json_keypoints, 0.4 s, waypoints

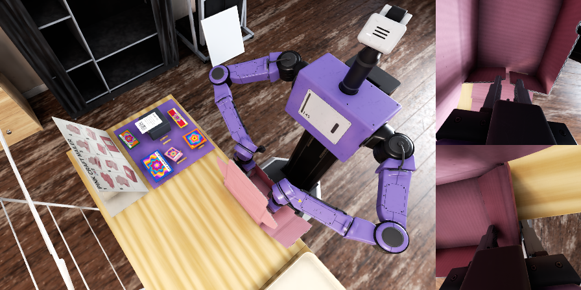R 391 -106 844, 0 7 -100, 0 -100 -7, 47. L 410 112 881, -3 0 -100, -100 -1 3, 27. Base. Camera 820 219 2000, -32 -38 -87, -79 62 2
{"right": {"points": [391.6, -113.6, 963.6, 391.2, -72.1, 846.0, 391.2, -139.3, 841.6]}, "left": {"points": [413.2, 112.3, 1001.0, 386.6, 111.8, 881.7, 433.2, 112.1, 880.4]}, "base": [0.0, 0.0, 0.000]}

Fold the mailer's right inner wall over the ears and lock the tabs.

{"right": {"points": [392.9, -93.9, 956.4, 392.6, -88.2, 833.7, 392.6, -140.4, 842.7]}, "left": {"points": [414.0, 113.8, 994.0, 385.2, 113.5, 874.9, 434.3, 114.0, 873.2]}, "base": [-0.1, 0.0, 0.000]}
